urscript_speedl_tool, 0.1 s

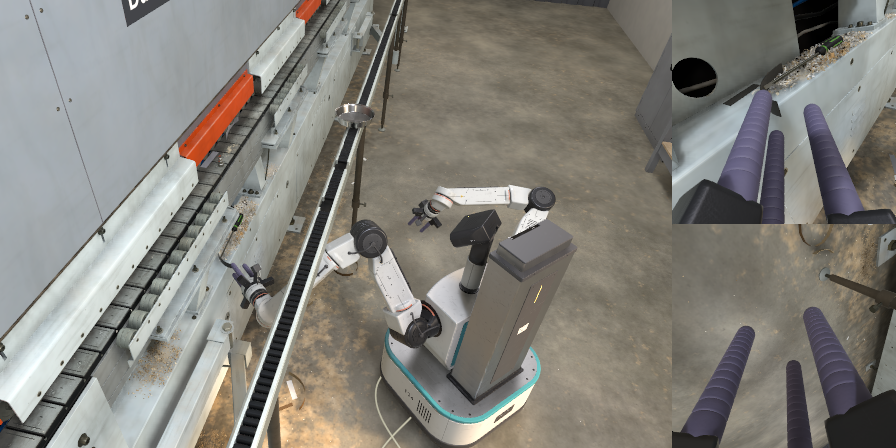R 434 1441 1756, -29 89 35, -95 -23 -20, 56. L -289 1257 1248, -56 5 83, 83 0 56, 38. Camera 1837, 3 64 77, 100 -4 0

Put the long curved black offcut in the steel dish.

speedl(in_tool([0.000, 0.000, 0.000, 0.00, 0.00, 0.00]), a=5) # right
rq_move(131) # right
speedl(in_tool([-0.007, 0.000, 0.051, 0.00, 0.00, 0.00]), a=5) # left
rq_move(171) # left
